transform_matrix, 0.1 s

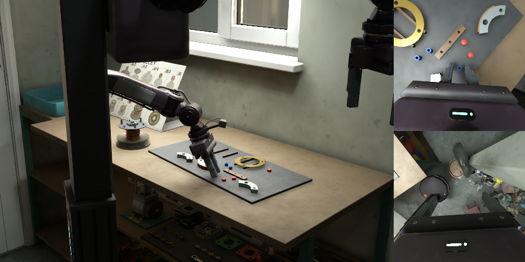R 343 -496 1227, 0 0 -100, 0 -100 0, 110. L 320 213 826, 33 -23 -92, -56 -83 0, 28. Base. Camera -236 -1201 1466, 31 90 -31, 94 -33 0
right matrix: 1.000 0.000 -0.002 0.343 0.000 -1.000 0.002 -0.496 -0.002 -0.002 -1.000 1.227; gripper: 0.110
left matrix: 0.760 -0.559 0.331 0.320 -0.511 -0.829 -0.228 0.213 0.402 0.004 -0.916 0.826; gripper: 0.028
base: 0.000 0.000 0.000

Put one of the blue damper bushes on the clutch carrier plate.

right matrix: 1.000 0.000 -0.001 0.343 0.000 -1.000 0.000 -0.495 -0.001 0.000 -1.000 1.227
left matrix: 0.761 -0.559 0.330 0.320 -0.510 -0.829 -0.229 0.213 0.402 0.006 -0.916 0.826; gripper: 0.000
